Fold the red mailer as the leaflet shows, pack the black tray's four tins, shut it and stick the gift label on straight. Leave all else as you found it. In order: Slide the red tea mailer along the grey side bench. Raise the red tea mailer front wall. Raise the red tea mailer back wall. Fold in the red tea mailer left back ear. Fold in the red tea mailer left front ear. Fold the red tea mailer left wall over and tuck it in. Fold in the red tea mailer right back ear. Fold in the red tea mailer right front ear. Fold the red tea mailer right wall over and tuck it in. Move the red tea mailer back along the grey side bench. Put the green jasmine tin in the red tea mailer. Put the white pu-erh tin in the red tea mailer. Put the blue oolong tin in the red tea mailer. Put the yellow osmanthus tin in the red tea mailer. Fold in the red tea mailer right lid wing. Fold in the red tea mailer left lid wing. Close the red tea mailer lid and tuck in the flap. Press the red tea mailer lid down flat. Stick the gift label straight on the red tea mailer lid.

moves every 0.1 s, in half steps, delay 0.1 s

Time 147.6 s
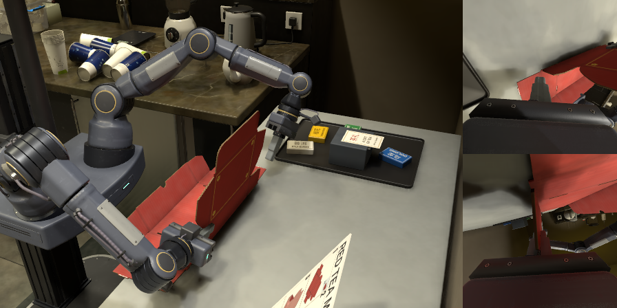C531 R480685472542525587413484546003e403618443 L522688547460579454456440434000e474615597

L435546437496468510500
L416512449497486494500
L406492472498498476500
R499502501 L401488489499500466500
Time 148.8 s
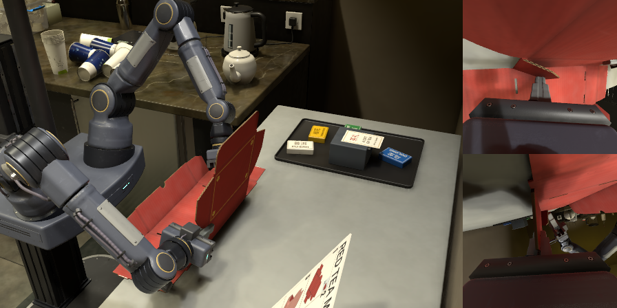C531 R480685472542525587413484546003e403618443 L491696513508584446448457426000e455592591

hold
hold
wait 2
L501502501
hold
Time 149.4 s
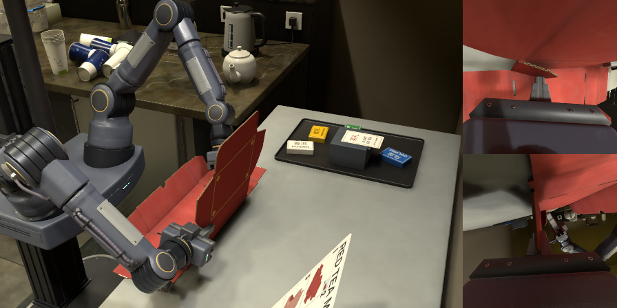C531 R480685472542525587413484546003e403617443 L492696514508584446448457426000e455592591

hold
hold
L488496549498502517500
L481490597497504535500
L487490622496504537500
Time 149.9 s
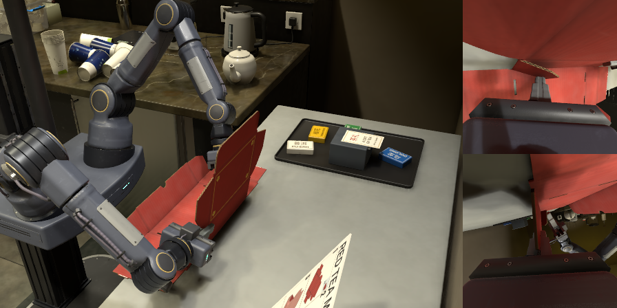C531 R480685472542525587413484546003e403617443 L491696517504584446450455426000e455592594

L492498618498504528500
L482502620498502517500
L466504616
L453506612
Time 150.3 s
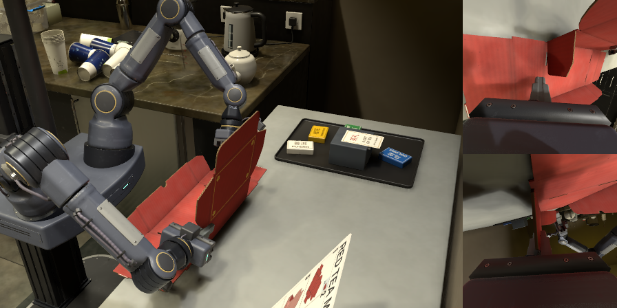C531 R480685472542525587413484546003e403618443 L488694542486582444459444428000e453592611

L443512605497502497500
L419522575491502495500
L404528539487502493500
L431512480
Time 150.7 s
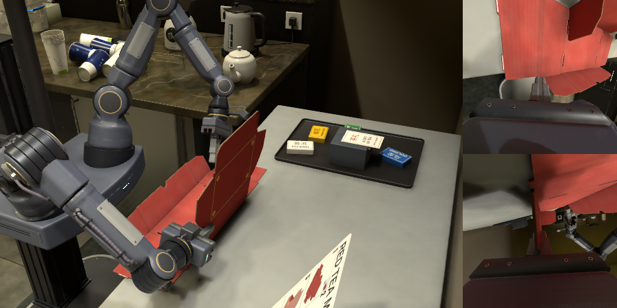C531 R480685472542525587413484546003e403618443 L476697562487580441457442431000e442589622

L476490434501500501500
L524472421512500511500
L547464426519500518500
L538466421522500518500
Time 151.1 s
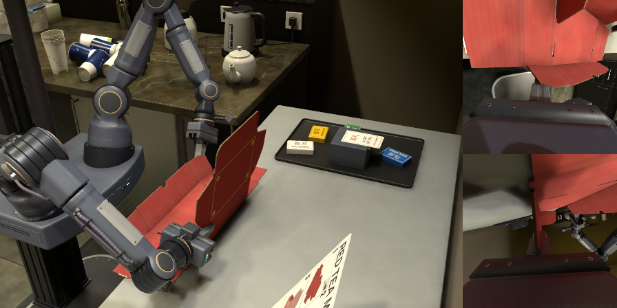C531 R480685472542525587413484546003e403618443 L469696553486580441458441431000e442587619

L512476410523500516500
L478496412523498513500
L452512422522498512500
L440522447517500511500
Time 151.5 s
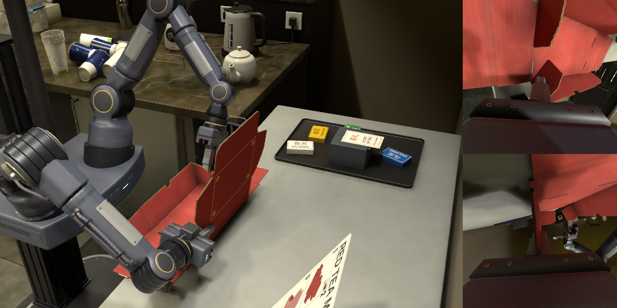C531 R480685472542525587413485547003e403617443 L473691535475586455465449421000e448588604

L444524469513500509500
L466518490
L492504500
L536486526488500495500
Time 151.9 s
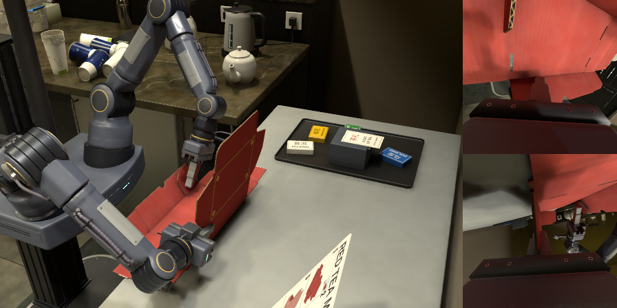C531 R480685472542525587413484546003e403618443 L463695527470588464468455417000e450588595

L568474550478498488500
L567482581475498485500
L548496602474496487500
L535512609473484494500
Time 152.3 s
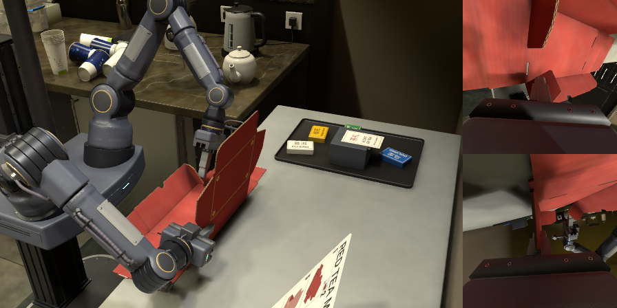C531 R480685472542525587413484546003e403618443 L473691537476585454465448422000e448588606

L535520606470472502500
L536524602471464508500
L535524601471462511500
L538524603469462512500
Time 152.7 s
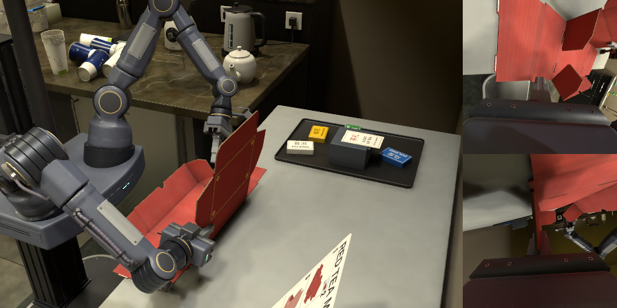C531 R480685472542525587413484546003e403618443 L481694559486574434479433429000e446591622

L536524596471464511500
L522516561482476505500
L506506522
L500500500
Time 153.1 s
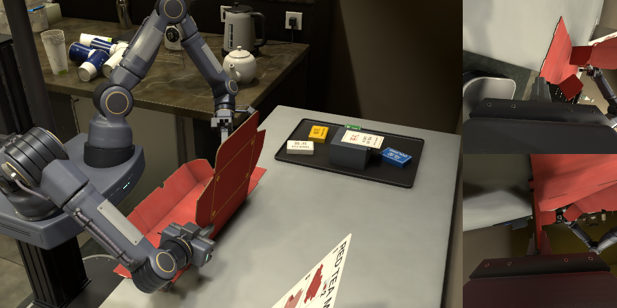C531 R480685472542525587413484546003e403618443 L488698578500559419500419441000e447598634

hold
hold
hold
hold
L497502497
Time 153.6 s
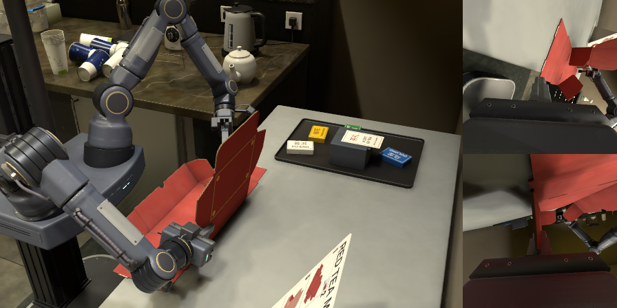C531 R480685472542525587413484546003e403618443 L488698578500559419500419441000e447598634

hold
hold
hold
L505526513500504500500
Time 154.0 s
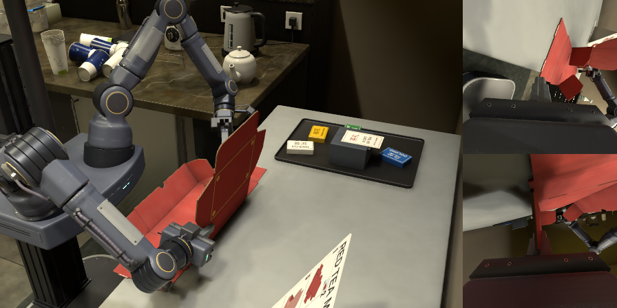C531 R480685472542525587413484546003e403618443 L488698577500559419500419441000e447598634

L508550518500508500500
L500558500
L485544475500502500510
L477516460500502500500
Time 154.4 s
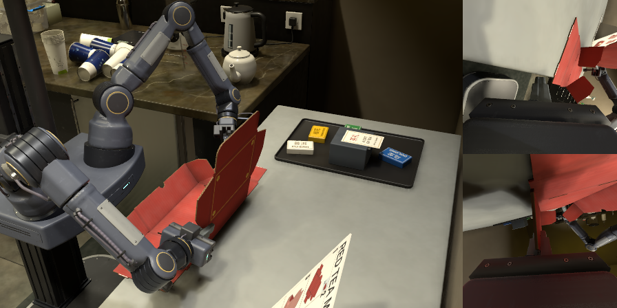C531 R480685472542525587413484546003e403618443 L488707578497559419498419441000e452604636

L479484458500504500500
L489456471497508500500
L498444487497510500511
L507444493497512500500
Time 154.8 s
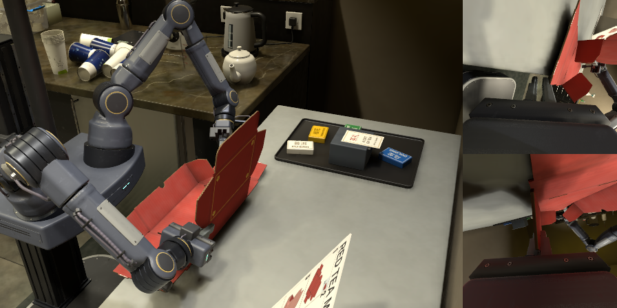C531 R480685472542525587413484546003e403618443 L486702571494558419495418442017e452603634

L507448487494516500514
L505454483496518502500
L502454477500518500520
L499458469506512497500
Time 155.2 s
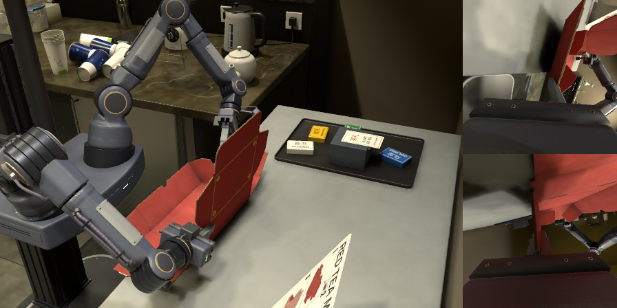C531 R480685472543525587413485548003e402617443 L487691568484556419489417445041e450598630

L497462465511508497523
R493500504496496496500 L493468461514504497500
R492500506494496492500 L490472458517500497518
R490500505492498488500 L484476458521488495500
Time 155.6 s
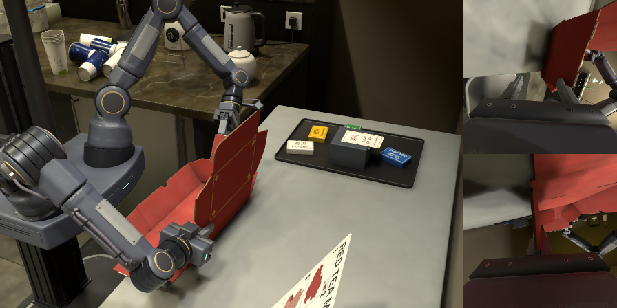C531 R480685472543525587413487547003e402617443 L486684561481563425484422439078e446592625

R490502505492498488500 L479478458528478493515
R490500505492498488500 L472484460530472495500
R493502504494500489500 L467488459531468496500
R494502503496500493500 L461492466528462499500
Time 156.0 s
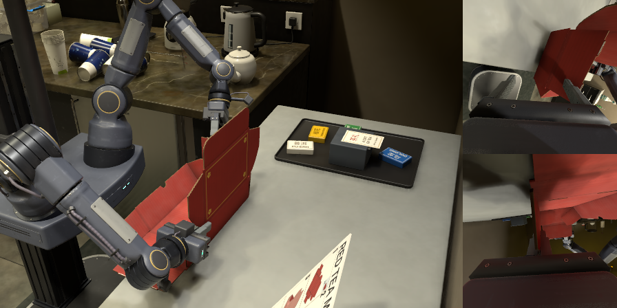C531 R478685473545525586412497547003e400616443 L482679552494578437493437423100e436584619

L451494473524452501500
L450498481516448501500
L450504481509448503500
L461508480501454501500
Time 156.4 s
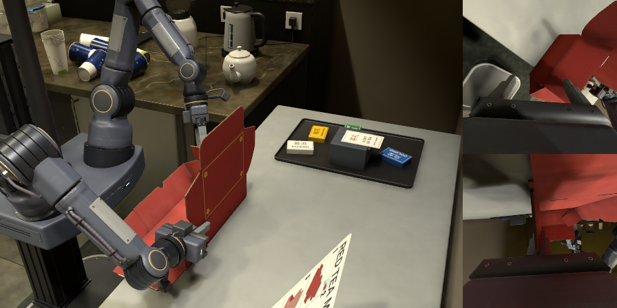C531 R478685473544525586411499546003e400615443 L472678546513586451521450416100e423578617

L470510480497462500500
L475510480497466500500e490494485
L478512480497466500500e493492475
L481514477497468500500e496490463
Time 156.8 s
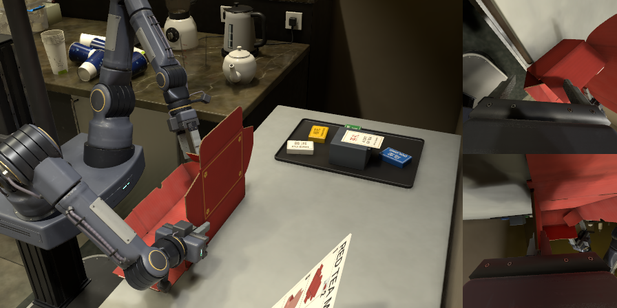C531 R478685473544525586411499546003e400616443 L466680542526586456543449426100e419577616

L486516476499470499500
L489516476499472499500
L516510471500480500500
L548504466503490503500
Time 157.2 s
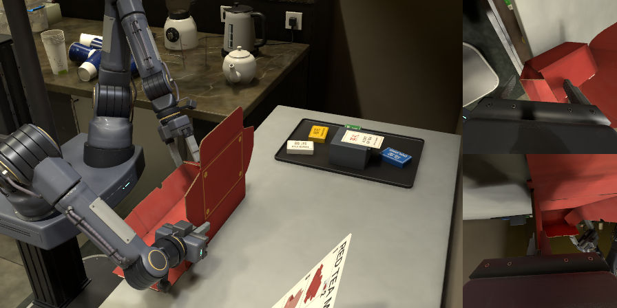C531 R478685473545525586411499546003e400615443 L463682537535585460557447437100e417575607

L564506467507498504500
L560510468509504508500
L541518473512504511500
L523526481513500512500
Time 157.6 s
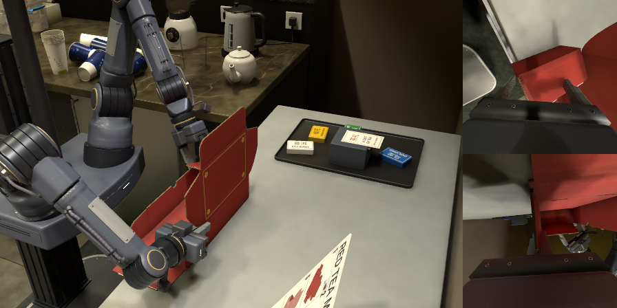C531 R478685473546525585412499548003e399615443 L475682530532588465560453435101e425576598

L511528488516500515500
L507530493519500518500
L506528497519500518500
L503526503519502518509
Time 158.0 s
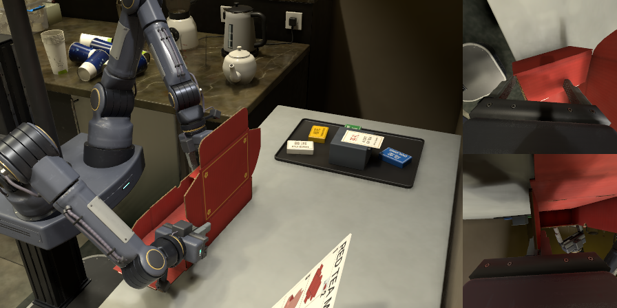C531 R478685473547526584413500549003e399615443 L477687527521595477564469430101e433579591

L497524521519524515500
L490516543517552511500
L496506548520570502500
L510500539524578492486
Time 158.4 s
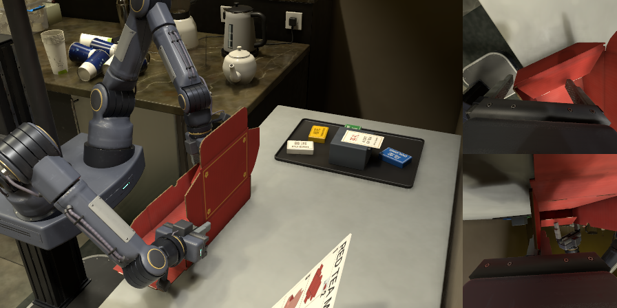C531 R478685474545526585412499547003e400615443 L477690533509599487541485410110e440582592

L535498516525582479500
L556498492521580468462
R499500499 L558498472513574463500
L551500466506566462460
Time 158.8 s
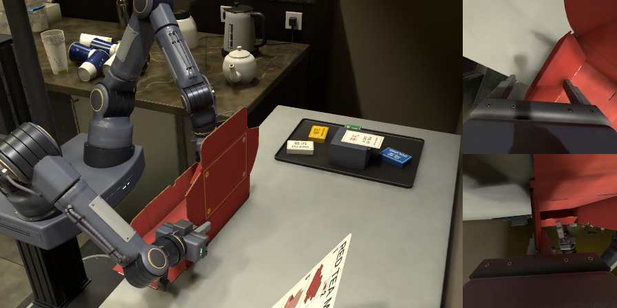C531 R478685473546526585412499548003e400615443 L485689533521598493489495401093e441583591

L537504466497554462465e498500490
L522508471490536466500e490496488
L508506483492520479500e490496488
hold
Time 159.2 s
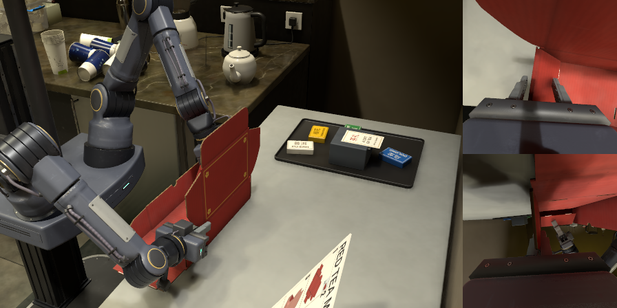C531 R478685473546526585412499548003e399615443 L491689526540589480455500411051e441583588

L500502500500500497500
hold
hold
L497514500498502496492
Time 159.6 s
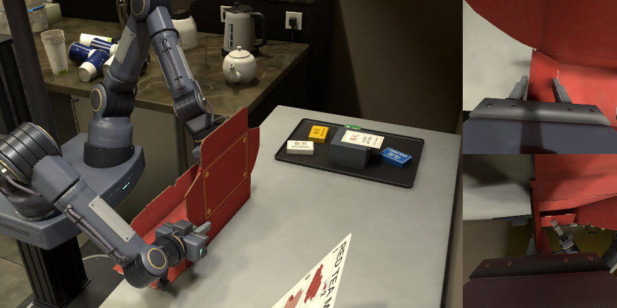C531 R478685473546526585412499548003e399615443 L492689525542588479454500411051e440582587

L497524497496506493489
L496526499497506494500
L499522504499502499480
L500514508
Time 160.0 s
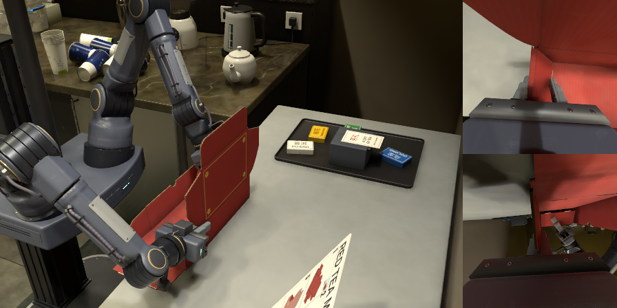C531 R478685473546526585412499548003e399615443 L491693525544586476451500413034e440583583

L502506507500502500490
L506502514500502500490
L508500512500500500490
L506498511500500500491
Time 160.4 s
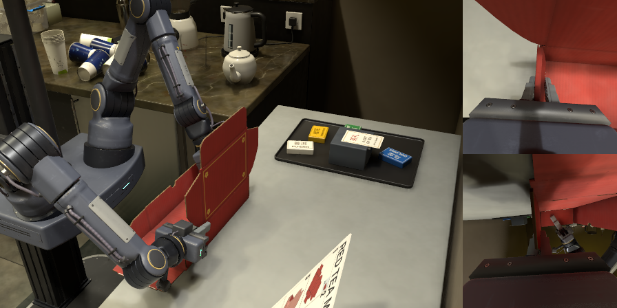C531 R478685473546526585412499548003e399615443 L492694527543587475451499413016e440583583

L503496506501500499494
L502496504501500499500
L500496503
hold
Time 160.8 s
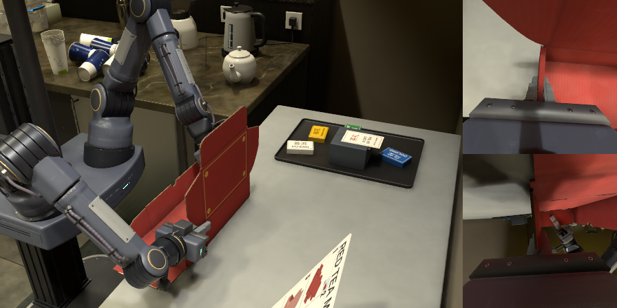C531 R478685474546525585412499548003e399615443 L493693529544587476451501413009e440583585

L499498501499500501497
hold
hold
L499514501
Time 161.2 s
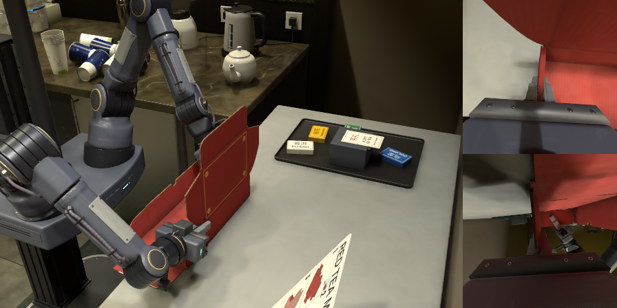C531 R478684474546524585412498548003e399615443 L493693529544587476451501413009e440583585

L499528501
L497534503
L497542503
L496548504501500501500
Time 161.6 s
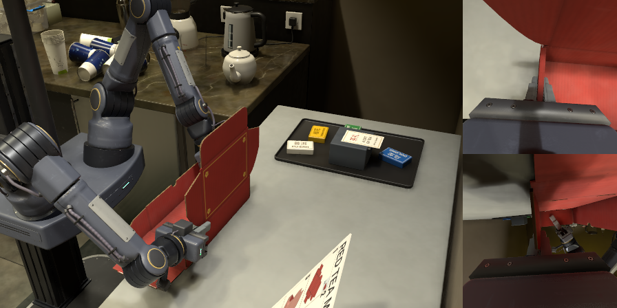C531 R478685474546526585412499548003e400615443 L493695528544586475451500413009e440583583

L499544504
L499532504
L500526503
hold
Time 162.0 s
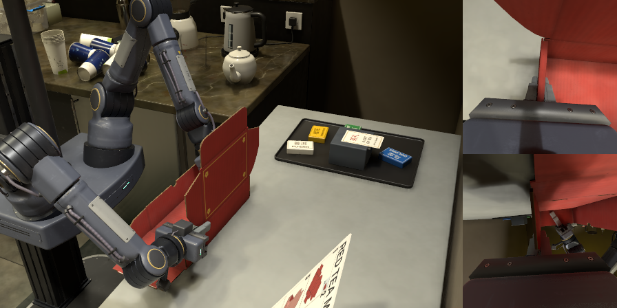C531 R478685473546526585412499548003e400615443 L493698529542587476452499412009e442584580

hold
hold
hold
hold
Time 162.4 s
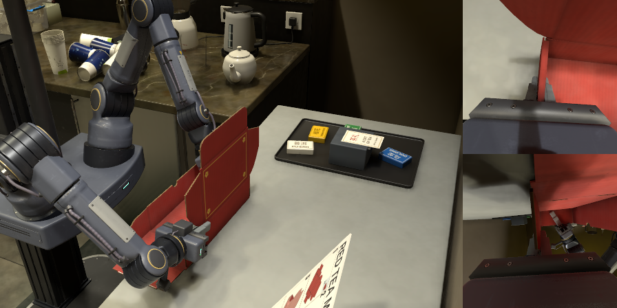C531 R478685473546526585412499548003e400615443 L493699529542588476452498412009e442584581

hold
R500500500499498499522 L501518501
L501510499
L498502496
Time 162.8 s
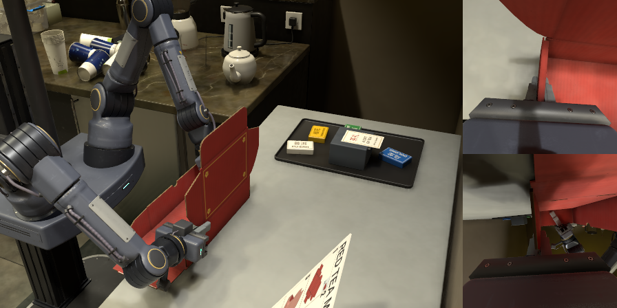C531 R478685474546526585412499548003e400615443 L493699529542588476452499412009e442584580

hold
R494498495 L498500496
R478490465
R459480429
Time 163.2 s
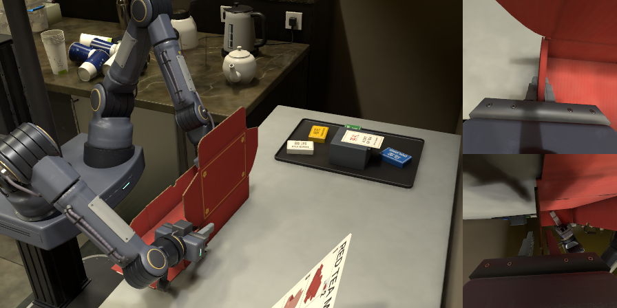C531 R476684470545526585412500547025e398614442 L492699528542587476451500413009e441584580

R449474411
R449476411500498497475
R462488432491490489500
R477504451481482479500
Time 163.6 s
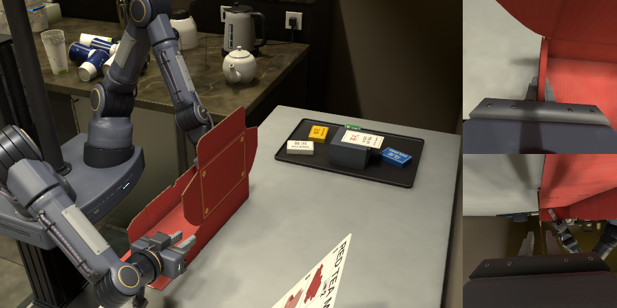C531 R467679454545526585411501546025e392614439 L492698528543587476451500413009e441584580

R492516471469474469500
R502526480462468459500
R508530488457464455500
R510532493457462455500
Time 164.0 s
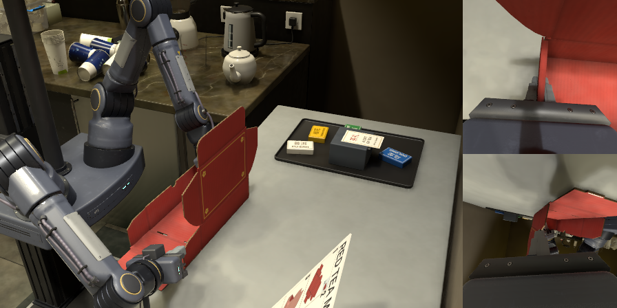C531 R466682448535536586408532524000e394618437 L492698528542587476451500413009e441584580

R511530494456462453500
R510532493457464455500
R510532493456464453500
R510532495456464453500
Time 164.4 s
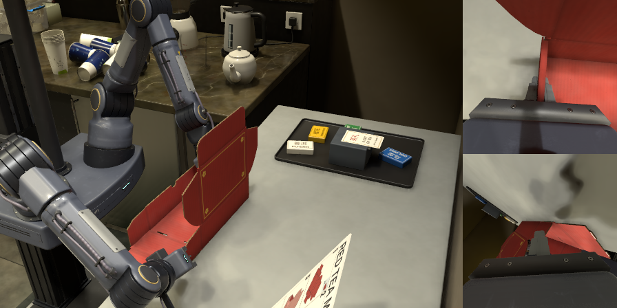C531 R468689446527552581424563485000e397620438 L492698528542587476451500413009e441584580

R511530502457464455500
R510528515459466456500
R502520548466476466500
R483508577477488478500
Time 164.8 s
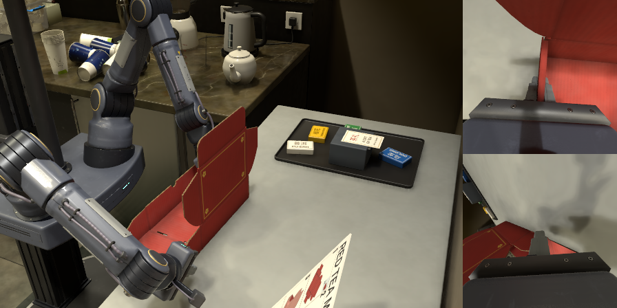C531 R471695448528566569454573449000e397617440 L492699528542587476451500413009e441584580

R461502586477496484500
R451502582471500481500
R466502586465500481500
R492504594463502484500
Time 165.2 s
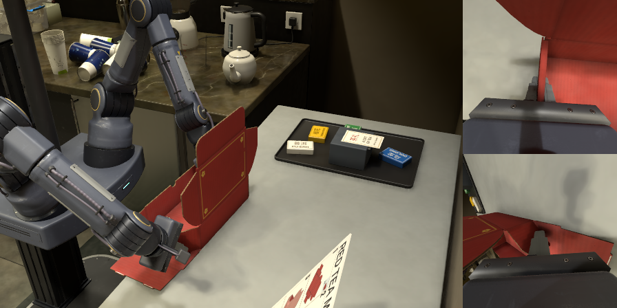C531 R463695467537576554467565431000e385598449 L492698528542587475450500414009e441584580

R527506585461504486500
R553508569461506486500 L503502500
R564506543467506488500
R560504523474504490500
